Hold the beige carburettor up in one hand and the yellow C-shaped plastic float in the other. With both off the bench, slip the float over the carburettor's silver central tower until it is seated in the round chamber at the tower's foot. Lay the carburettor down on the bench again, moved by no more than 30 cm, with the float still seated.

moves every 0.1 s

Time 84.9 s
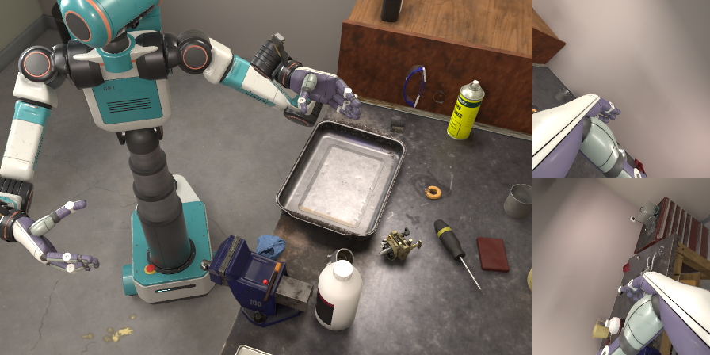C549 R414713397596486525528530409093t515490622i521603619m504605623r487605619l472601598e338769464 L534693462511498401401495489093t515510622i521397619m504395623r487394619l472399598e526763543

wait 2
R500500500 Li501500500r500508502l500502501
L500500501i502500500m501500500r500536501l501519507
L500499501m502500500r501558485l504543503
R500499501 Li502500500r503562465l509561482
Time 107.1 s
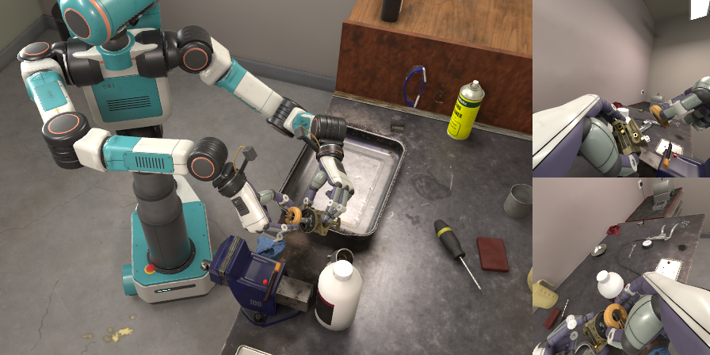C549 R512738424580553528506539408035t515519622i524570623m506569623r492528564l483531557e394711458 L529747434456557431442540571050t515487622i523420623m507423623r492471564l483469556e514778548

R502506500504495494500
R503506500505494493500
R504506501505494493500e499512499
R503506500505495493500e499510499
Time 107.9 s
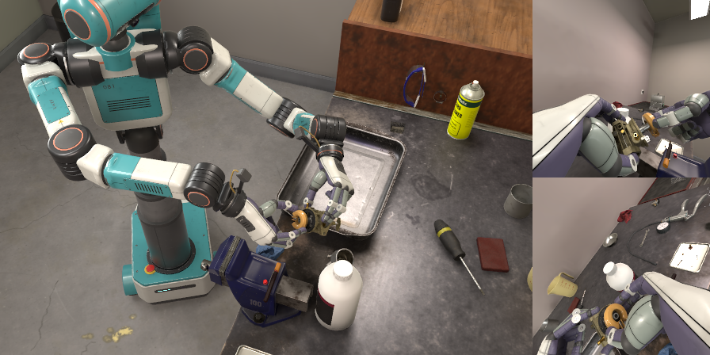C549 R516742425583537542523547415035t515519622i524570623m506569623r492528564l483531557e394721457 L529747434456557431442540570050t515487622i523420623m507423623r492471564l483469556e515779548

R504503503
R503503502
R503502502
R501501502 L500498502
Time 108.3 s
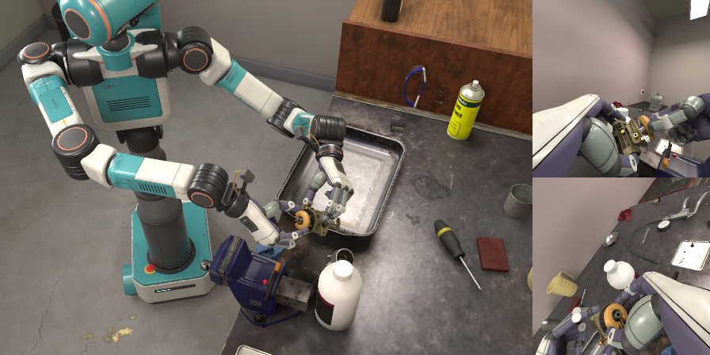C549 R518744426583537542523547415035t515519622i524570623m506569623r492528564l483531557e396721458 L528747434456557431442540571050t515487622i523420623m507423623r492471564l483469556e514779548

R500502499499500500500
R500502498499501501500t501519496
R501501500498501502500
R502499503496502503500
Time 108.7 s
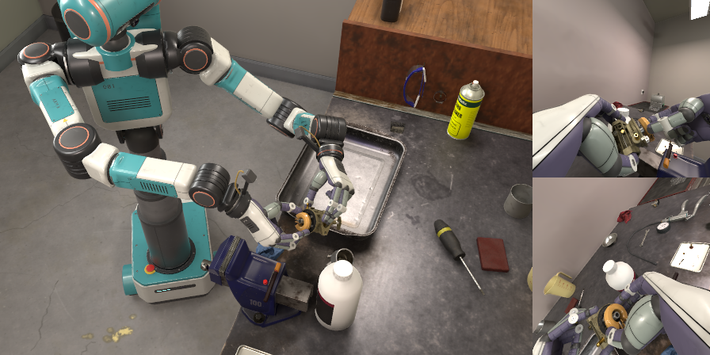C549 R518745425582540540521545413035t514519622i524569623m506568622r492528564l483531557e397721459 L529747434456557431442540570050t515487622i523420623m507424623r492471564l483469556e515779548

R503499504495504504500
R503498505495504505500
R502499505496503504500 Lt504481496
R501499504498502502500
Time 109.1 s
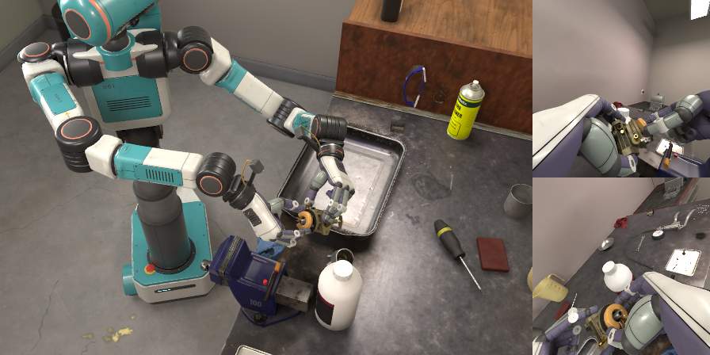C549 R519745427582547533513540409035t514519622i524570623m506568622r492528564l483531557e398716460 L529747435456557431442540571050t513487622i523420623m507424623r492471564l483469556e515779548

hold
hold
R499498500
R496497499
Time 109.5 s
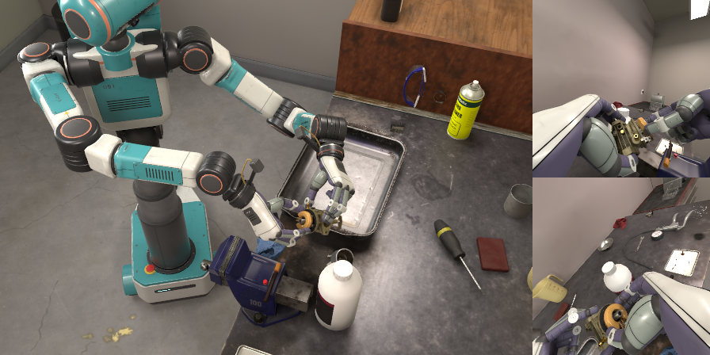C549 R518744426582547533513540409035t514519622i524569623m506568622r492528564l483531557e398716460 L529747435456557431442540571050t515487622i523420623m507424623r492471564l483469556e515779548

R494496498
R494496498
R496496499
hold
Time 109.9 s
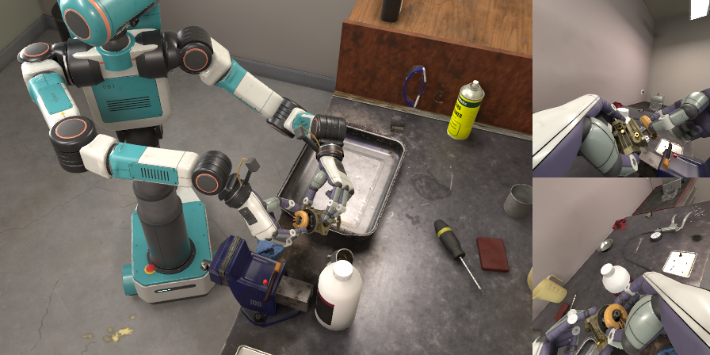C549 R517743426582547533513540409035t514519622i524569623m506568622r492528564l483531557e396715458 L529747434456557431442540571050t516487622i523420623m507424623r492471564l483469556e515779548

hold
R500500500
R500500500499500500500
R501500499498500502500
R502499498497500504500
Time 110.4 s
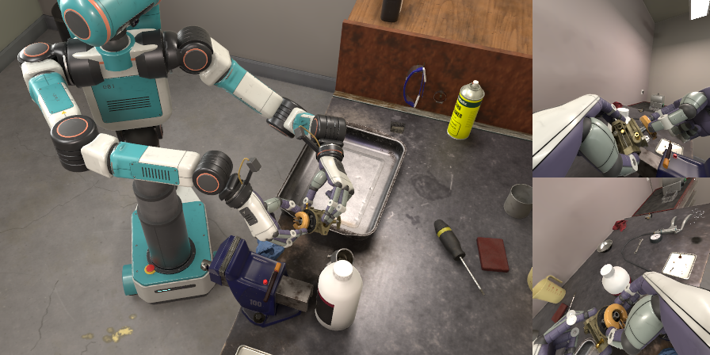C549 R517743425581549532512539409035t514519622i524569623m506568622r492528564l483531557e396715459 L529747434456557431442540570050t516487622i523420623m507424623r492471564l483469556e515779548

R502500500497500504500t502520495m501492498
R502501502
R502501502
R502500501500501500500
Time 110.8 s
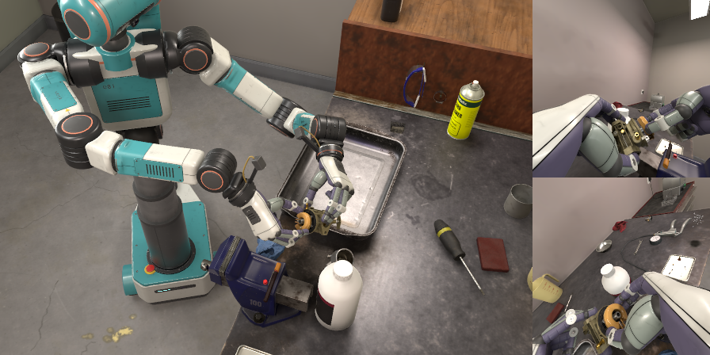C549 R518744425580552531511537408035t514519622i524569623m507569623r492528564l483531557e399714460 L529747434456557431442540571050t516487622i523420623m507424623r492471564l483469556e515779548

R501499502
R501498504
R501498504500499499500
R500499501502499499500 Lt501481496i500511500m499508498
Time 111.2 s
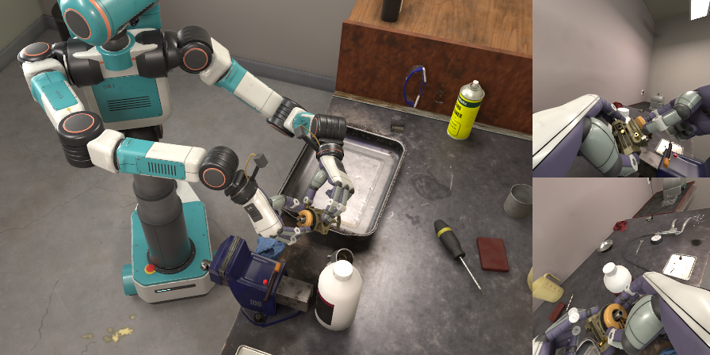C549 R519744427580552531512538408035t514519622i524569623m507569623r492528564l483531557e399714461 L529747435456557431442540570050t516487622i523420623m507424623r492471564l483469556e515779548

R500501500504498497500
R501502500504497496500
R502504500505496495500
R503504499505496495500
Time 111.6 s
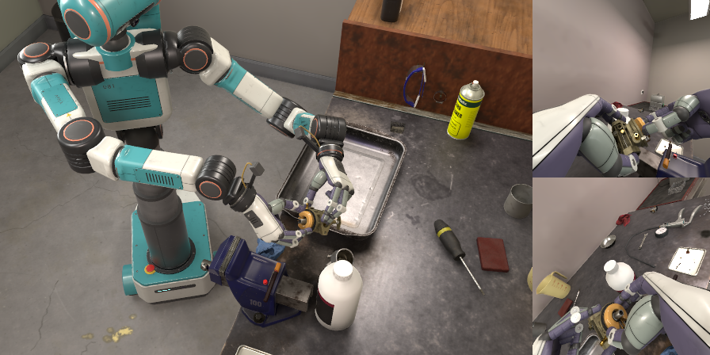C549 R520745426581544538518543412035t514519622i524569623m507569623r492528564l483531557e399718460 L529747434456557431442540571050t515487622i524420623m506424623r492471564l483469556e515779548

R502503500
R501500502501499499500t504520495m499491497
R500499502
hold
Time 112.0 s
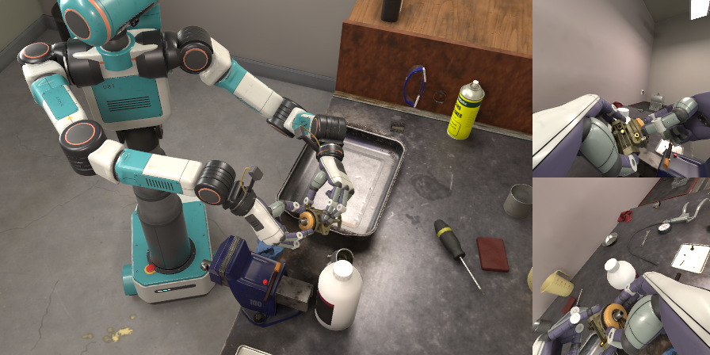C549 R520745426581542540520544413035t515519622i524570623m506569623r492528564l483531557e400720460 L529747435456557431442540571049t515487622i524420623m506425623r492471564l483469556e515779548

Rt502515497i499491499m500493498
Rt500505499i500497499m500498499r500500499
Rt499500500i500501500m500501500r500500499l500500499
Rt500499500r499500500l500500499
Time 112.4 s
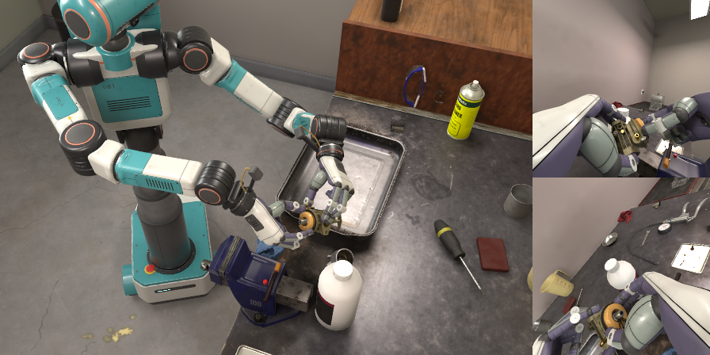C549 R520745426581542540520544413038t515518622i524571623m506570623r492528564l483531556e400720460 L529747434456557431442540571049t515487622i524420623m506424623r492471564l483469556e515779548

Rm500501500r499500500l500500501
Rt500499500i500501500m500501500r500500501l500500501
Rt500497500i500503500m500503500r501500500
Rt500494500i500509500m500510500r500500503l500500502
Rt500492500i500511500m500515500r500501505l500500508
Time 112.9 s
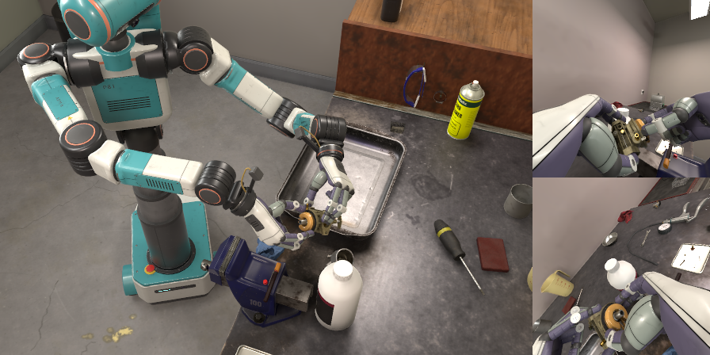C549 R520745426581542540520544413045t515515622i524575623m506574623r492528565l482531557e400720460 L529747434456557431442540571049t515487622i524420623m506424623r492471564l483469556e515779548

Rt500491500i500511500m500515500r500501505l500499508
Rt500495500m500507500r500501504l500500506
R499499500t500499500r499502505l501500505 L500499500
R500499500r499502505l501500504 L501499501
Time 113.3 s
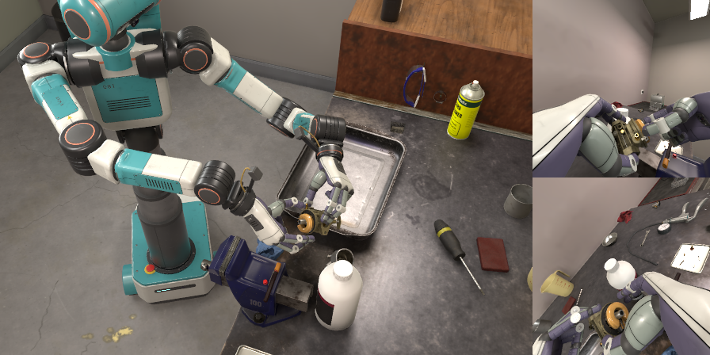C549 R520745426581542540520544413064t515507622i524586623m506587623r492530572l482531565e399720461 L529747434456557431442540571049t515487622i524420623m506424623r492471564l483469556e515779548

Rr499502504l500500504
Rt500501500r500501503l500501502 L500499501
Rl500501502
hold
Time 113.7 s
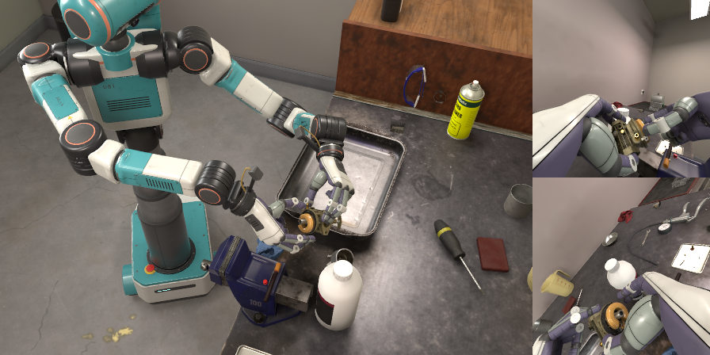C549 R520745426581542540520544413063t515509622i524586623m506586623r491532577l482531569e400720461 L529747434456557431442540570049t515487622i524420623m506424623r492471564l483469556e515779548

R498499500r500500501l500501502
R498498500
R496497499
R494496498l500501501
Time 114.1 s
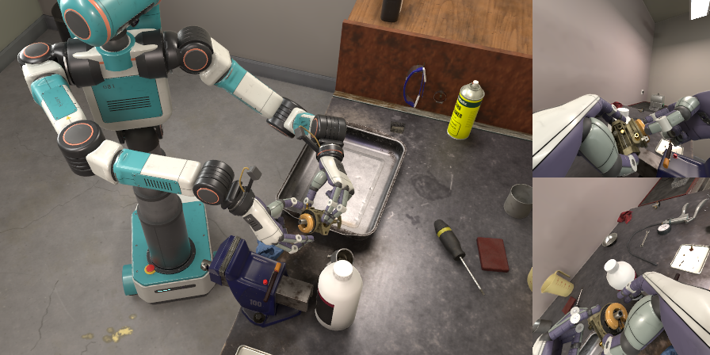C549 R519745426581542540520544413062t515509622i524586623m506586623r491532578l482532570e399720460 L529747434456557431442540570049t515487622i524420623m506424623r492471564l483469556e515779548

R490494496
R488492496
R485491498 L502500501501498501500
R483491502 L505502501502495502500
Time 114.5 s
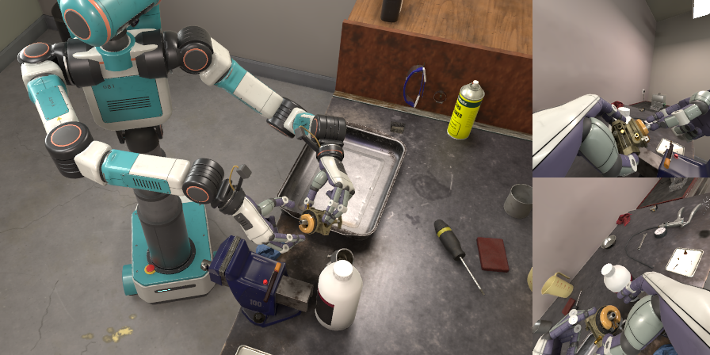C549 R513741425581542540520544413062t515509622i524586623m506586623r491532578l482532570e393718457 L530748434457558431440539570049t515487622i524420623m506424623r492471564l483469556e515779548

R482492509 L508504501504493503500
R484493516 L511505501505492503500
R488496520 L516507502506490503500
R492499521 L520509502507488504500
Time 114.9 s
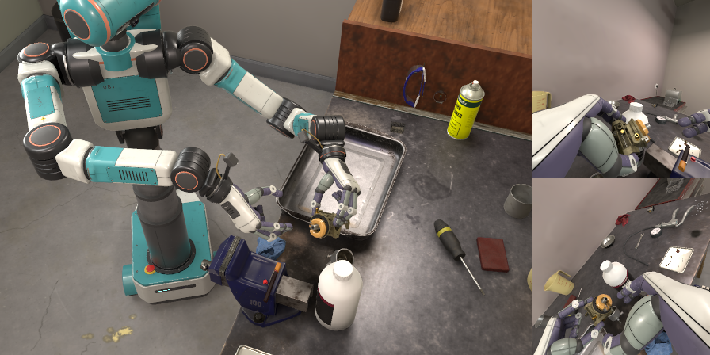C549 R507739431581542540520544413062t515509622i524586623m506586623r491532578l482532570e384715453 L536751435463561430429530564049t515487622i524420623m506424623r492471564l483469556e515779547

R496500520 L525512502507487505500
R497500518 L530514503508486506500
R498501510 L533516502508486506500
R499500501 L535517500508486505500
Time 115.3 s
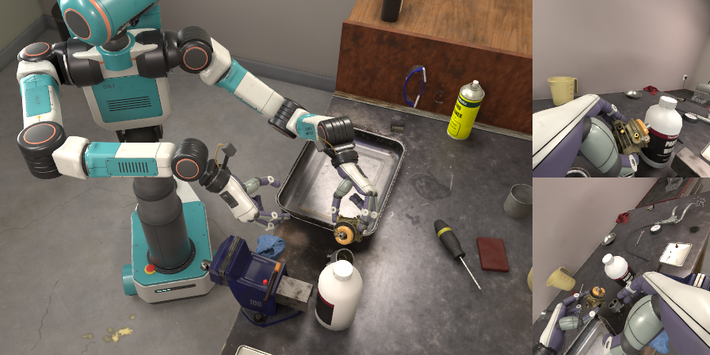C549 R506740437581542540520544413062t515509622i524586623m506586623r491532578l482532570e381713452 L550758436472567431415516550049t515487622i524420623m506424623r492471564l483469556e516777545

L536519500508486505500t503481496i498512499
L537518502508485505500
L536519502509485505500
L536519502509486505500
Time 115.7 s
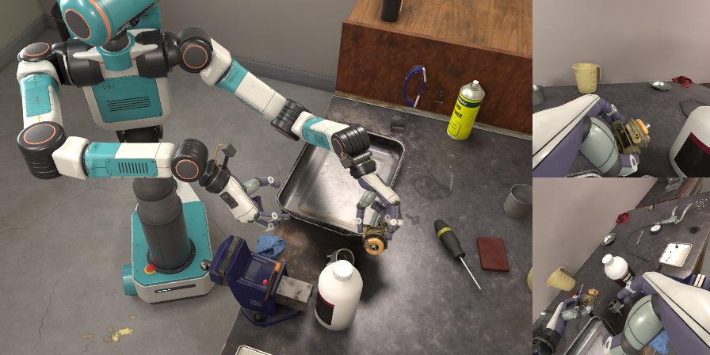C549 R506740437581542540520544413062t515509622i524586623m506586623r491532578l482532570e381713452 L566767436481574435405503531049t516487622i523420623m506425623r492471564l483469556e518774540

L536520503508486506500
L534520503508485506500
L530519502508486505500
L526518501507487504500
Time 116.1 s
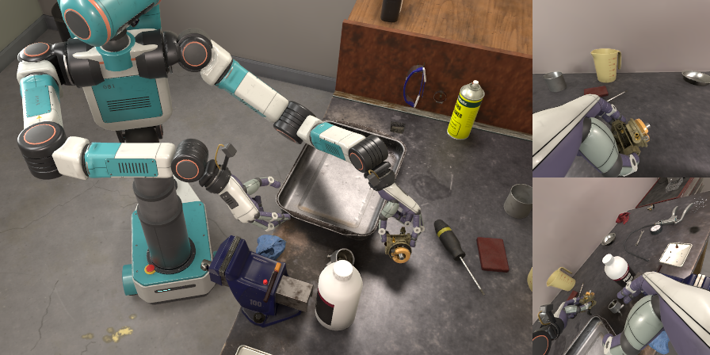C549 R507740437581542540520544413062t515509622i524586623m506586623r491532578l482532570e381713452 L581777437487580441401492511049t516487622i523420623m506425623r492471564l483469556e520770533

L521515501507488504500
L516513501506490504500
R499499500 L512510500505491503500
L508508500504493502500
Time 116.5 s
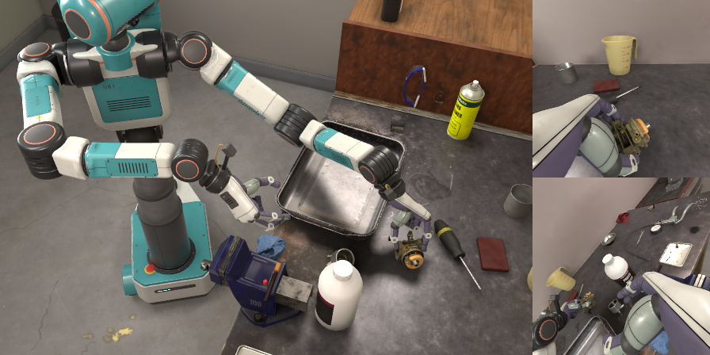C549 R507740437581542540520544413062t515509622i524586623m506586623r491532578l482532570e381713452 L588783437491584446401486495049t516487622i523420623m506425623r492471564l483469556e520766525

L505505501503495501500t501481496m501507498
L503503501502497501500
hold
L500499500500499500500
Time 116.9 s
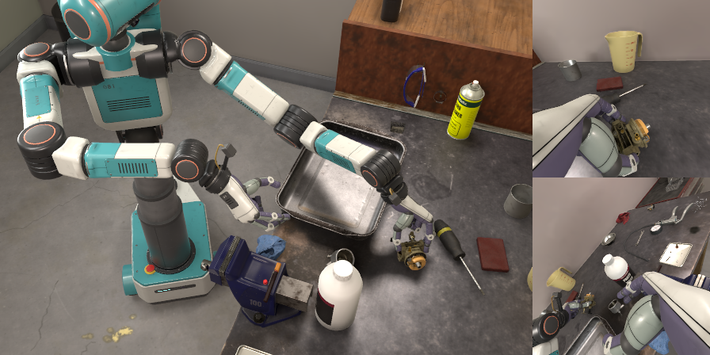C549 R507740437581542540520544413062t515509622i524586623m506586623r491532578l482532570e381713452 L589785437492585448402485491050t515487622i523420623m506424622r492471564l483469556e520764523

hold
hold
hold
hold
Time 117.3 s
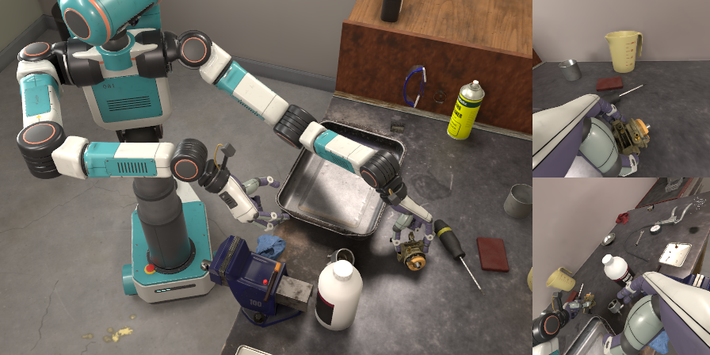C549 R506739437581542540520544413062t515509622i524586623m506586623r491532578l482532570e381713453 L589785437492585448402485490050t515487622i523420623m507424622r492471564l483469556e520764523

R501500500 L501499502
R502500501 L502499503
L502498502
R500499501
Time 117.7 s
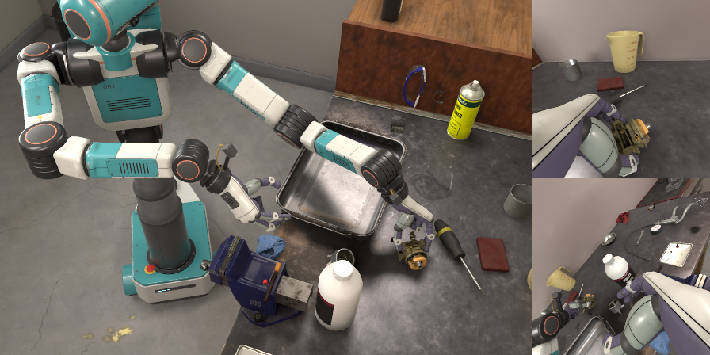C549 R507740437581542540520544413062t515509622i524586623m506586623r491532578l482532570e382714453 L590785437492585448402485490050t515487622i523420623m507424622r492471564l483469556e520764523

hold
hold
L499499499502500500500t501488498i500507499m500504499r500500499
L499499498504500501500t500498500i500501500m500501500r500500499
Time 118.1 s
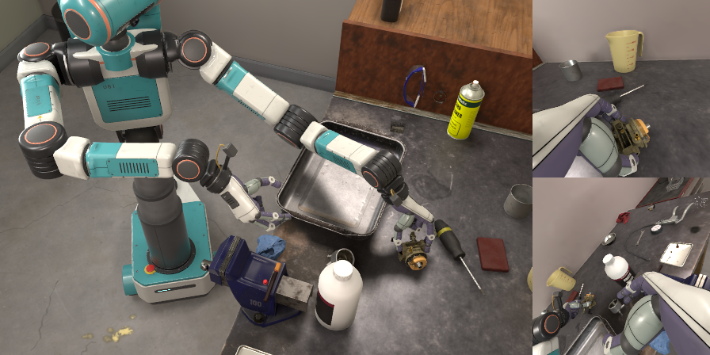C549 R507740437581542540520544413062t515509622i524586623m506586623r491532578l482532570e382714452 L590785437492586450402485490050t515487622i524419623m507424622r492471564l483469556e520764522

L500498497505500501500t500501500i500499500m500499500r499500500l499500500
L500498498506500501500r499500500l499500500
L500498498506500501500t500501500m500499500r500500499l501500500
L500498498505500501500t500501500i500499500r501500500l501500500
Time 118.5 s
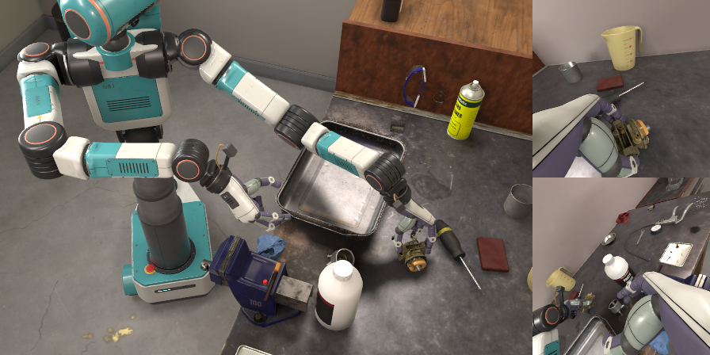C549 R507740437581542540520544413062t515509622i524586623m506586623r491532578l482532570e382713452 L590785436490590457402484488054t515489623i523418623m506422623r492471564l483469556e520760518

Lt500504500i500496500m500496500
L500497500t501507499i500491499m500488500r500499506l500501505
L500490501t500508499i500490499m500484499r499499507l500501507
L500481502t500505499i500494499m500490500r499500505l500500507
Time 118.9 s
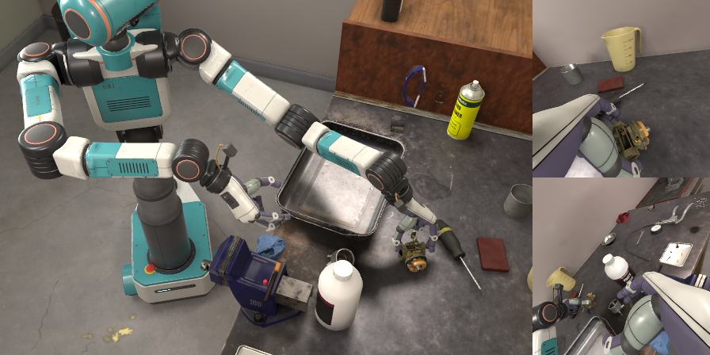C549 R507740437581542540520544413062t515509622i524586623m506586623r491532578l482532570e382713452 L590782436490590459402484488072t515496622i524408622m507409622r492470570l483470561e520758516

L500471503t500502500i500498500r499500506l500499505
L500465502i500501500r499500505l499498508
L499464500m500501500
L499470498r500499503
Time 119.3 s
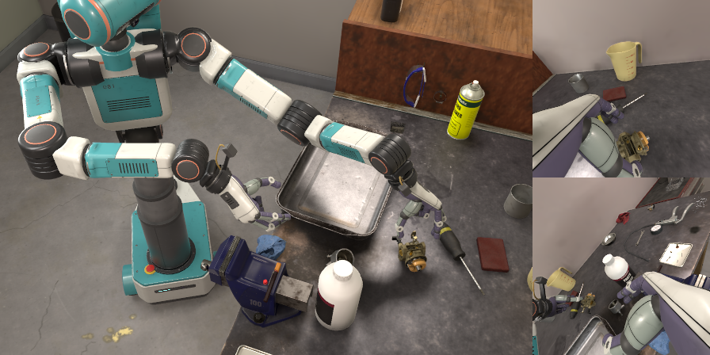C549 R507740437581542540520544413062t515509622i524586623m506586623r491532578l482532570e382713452 L590767436490590458402484488074t515497622i524409622m507408623r491470576l482468569e522753514

L499482498r500499502
Lr500499501l501499502
L500499500r500499501
L499500498
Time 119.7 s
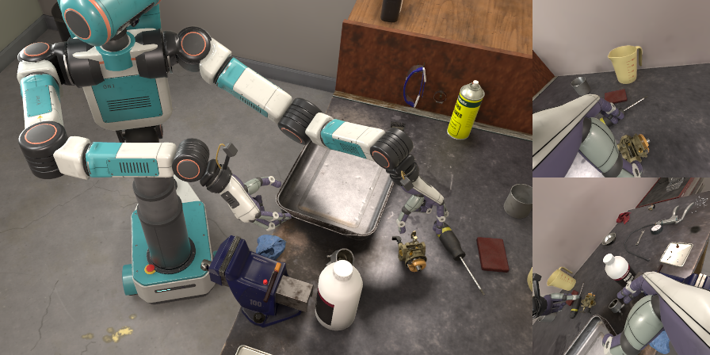C549 R507740437581542540520544413062t515509622i524586623m506586623r491532578l482532570e382714453 L590765436490591459402484488073t515497622i524409622m507408623r491469578l482468570e523750513

hold
hold
hold
hold
R500500502
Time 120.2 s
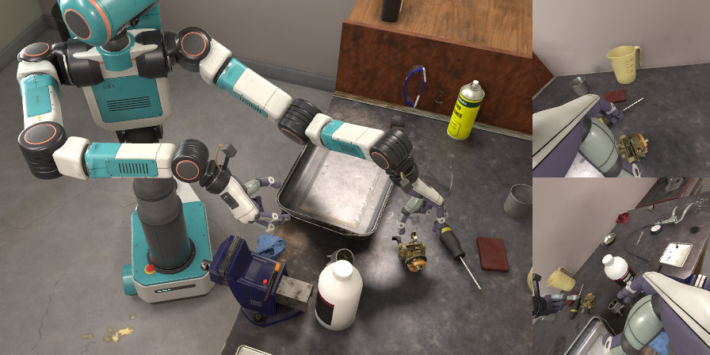C549 R507740437581542540520544413062t515509622i524586623m506586623r491532578l482532570e381714452 L590765436490590459402484488073t515497622i524409622m507408623r491469579l482467570e522750513

hold
hold
R500499500
R500499500
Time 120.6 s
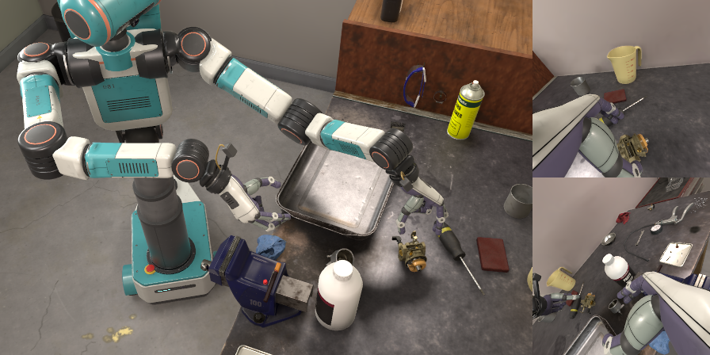C549 R507740437581542540520544413062t515509622i524586623m506586623r491532578l482532570e382714452 L590765436490590459402484488073t515497622i524409622m507408623r491469579l482467570e522750513

hold
hold
hold
